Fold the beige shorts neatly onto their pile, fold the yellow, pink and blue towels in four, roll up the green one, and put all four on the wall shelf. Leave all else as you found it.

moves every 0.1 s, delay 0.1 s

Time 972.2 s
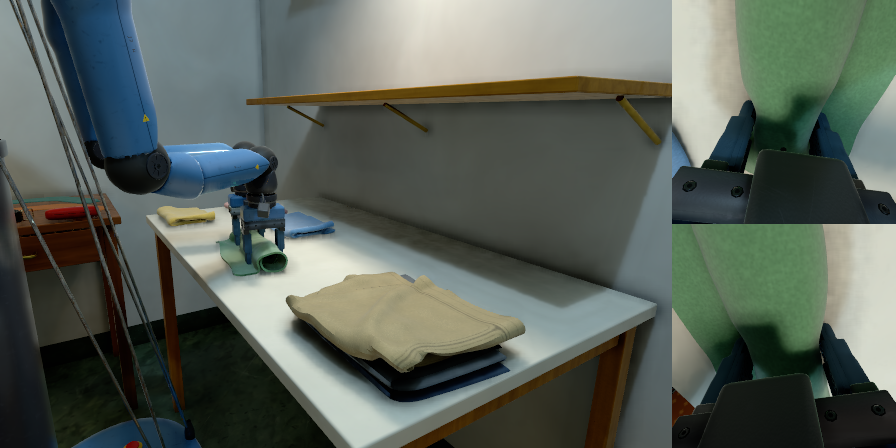C514 R457586499500600500593500537065e420520430 L442585535500600500407500463054e366520512

hold
R500500500500500500497
hold
hold
R500500500500500500490 L500500500500500500490
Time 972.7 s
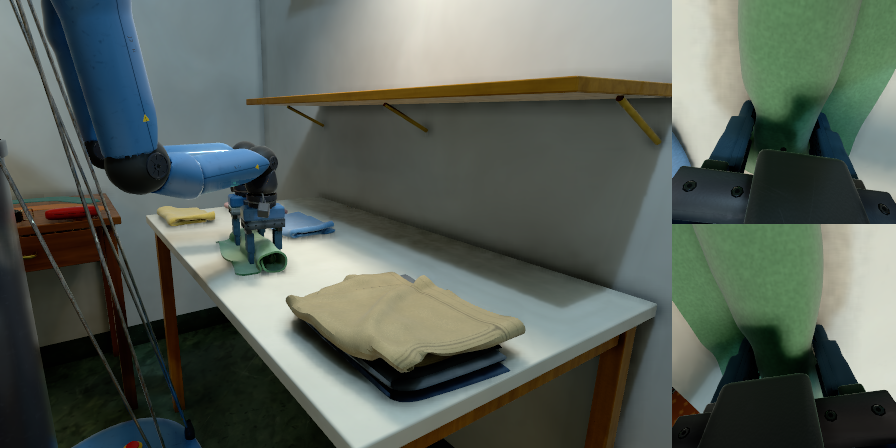C514 R457585500500600500593500537053e420520430 L442585535500600500407500463054e366520512

R500500500500500500490 L500500500500500500490
R500500500500500500503 L500500500500500500490
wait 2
R500500499500500500497
hold
R500500500500500500509
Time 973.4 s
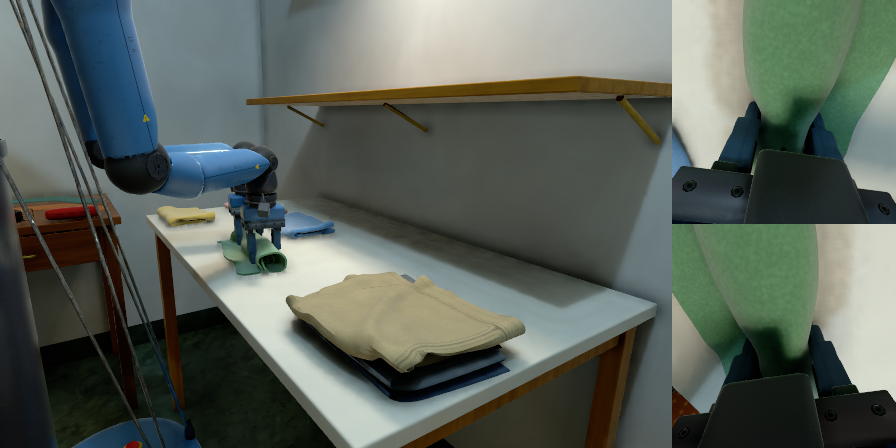C514 R457585500500600500593500537047e420520429 L442585535500600500407500463044e366520512

hold
hold
hold
hold
hold
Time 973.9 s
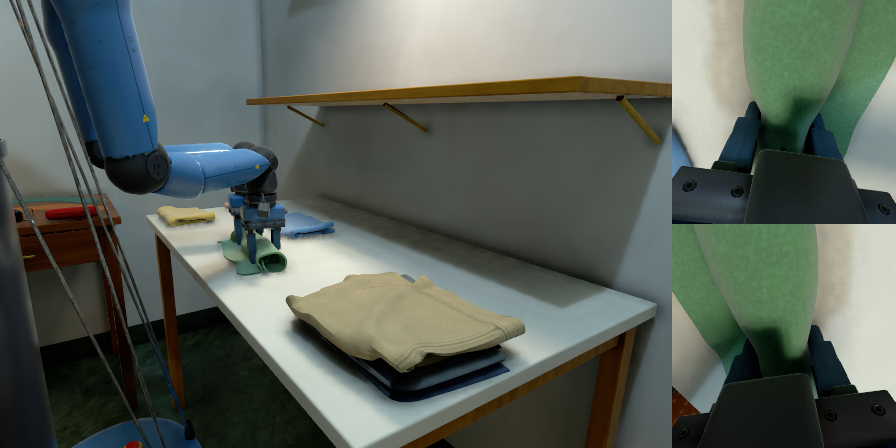C514 R457585500500600500593500537046e420520430 L442585535500600500407500463044e366520512

hold
R500500500500499500494 L500500500500499500496
R500499500500498500490 L500500501500498500492
R501499499501498499490 L500499501500497499500
R501497499 L500498500
R501493500501499498500 L501494500501499499500
R502488500 L502489500501499498500
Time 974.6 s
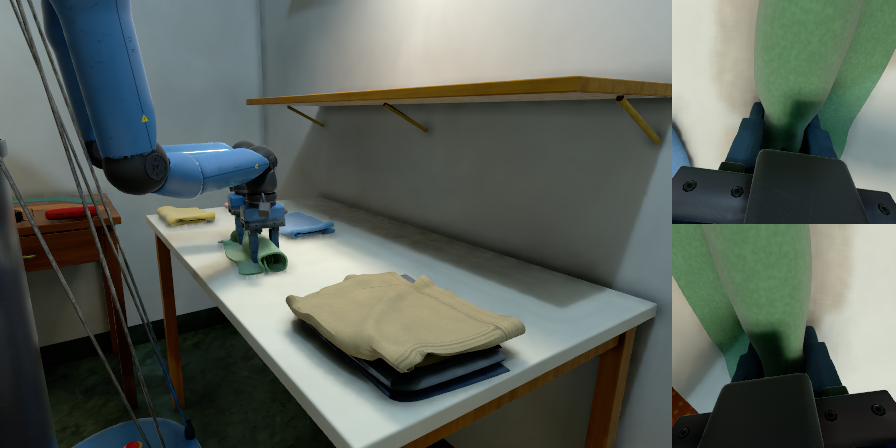C514 R458585499500600501592499539037e419520429 L442585535501600500408501460037e365520512

R502483500500499498500 L502483500501499498500
R503479500501499498500 L502479500501499498500
R503477500501499498500 L502477500501500498500
R504476500501500498500 L503476500501500498500
R504477500501500497500 L504476499501499498500
